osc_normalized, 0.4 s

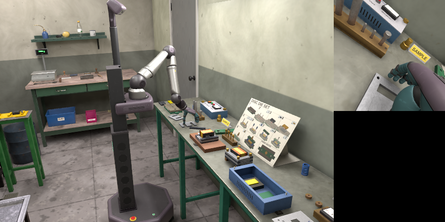R 450 27 879, 2 2 -100, 100 2 2, 83, tips 15 -3 124, 21 95 126, 4 96 125, -13 97 122, -28 97 106. Base. Camera -168 -1754 1625, 22 92 -33, 97 -25 -4

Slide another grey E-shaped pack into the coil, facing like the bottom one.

[-0.002, -0.004, -0.052, 0.000, 0.000, 0.000, -0.73, 0.000, 0.000, 0.000, 0.000, 0.000, 0.000, 0.000, 0.000, 0.000, 0.000, 0.000, 0.000, 0.000, 0.000, 0.000, 0.000, 0.000, 0.000]
